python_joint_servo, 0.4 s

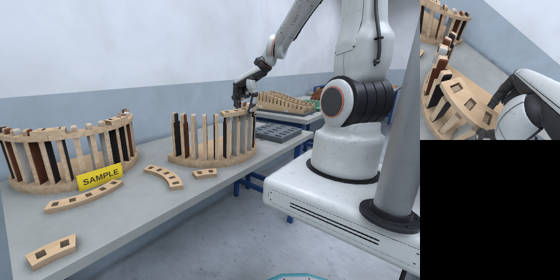R joints 34 1 123 35 36 -77, 537 -206 222, 2 0 -100, 100 1 2, 28, tips 22 32 177, 21 98 178, 9 64 89, -15 61 80, -31 60 72. Torso joints 531. Base. Camera -71 610 402, 68 -66 -31, -70 -71 -2
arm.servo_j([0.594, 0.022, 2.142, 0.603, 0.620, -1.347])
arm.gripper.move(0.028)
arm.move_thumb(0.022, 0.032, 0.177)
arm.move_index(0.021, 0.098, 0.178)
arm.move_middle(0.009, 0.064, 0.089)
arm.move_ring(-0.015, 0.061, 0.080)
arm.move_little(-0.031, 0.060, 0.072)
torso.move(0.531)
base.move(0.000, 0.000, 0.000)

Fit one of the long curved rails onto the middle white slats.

arm.servo_j([0.595, 0.032, 2.150, 0.630, 0.605, -1.369])
arm.gripper.move(0.013)
arm.move_thumb(0.022, 0.044, 0.175)
arm.move_index(0.023, 0.085, 0.175)
arm.move_ring(-0.015, 0.062, 0.079)
